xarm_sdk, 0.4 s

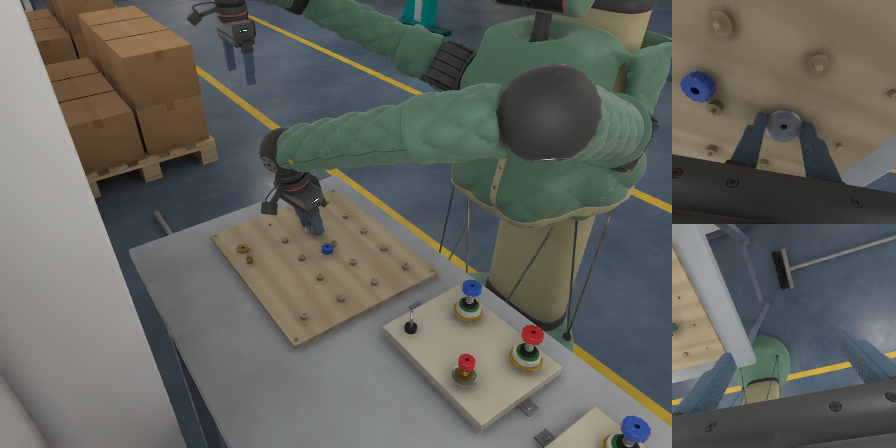R 645 -369 1091, 0 0 -100, 0 -100 0, 110. L 650 -36 847, -27 -4 -96, 18 -98 -1, 37. Camera 1048 765 1497, -40 -70 -59, -86 52 -3
right.set_servo_cartesian([644.7, -368.8, 1090.8, -179.9, 0.0, -0.1])
right.set_gripper_position(850)
left.set_servo_cartesian([650.5, -35.9, 847.0, -179.5, 15.6, 10.3])
left.set_gripper_position(286)

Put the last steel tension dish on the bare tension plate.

right.set_servo_cartesian([644.8, -368.6, 1090.6, -179.9, 0.0, -0.1])
left.set_servo_cartesian([650.4, -36.0, 850.6, -179.6, 15.5, 10.2])
left.set_gripper_position(249)
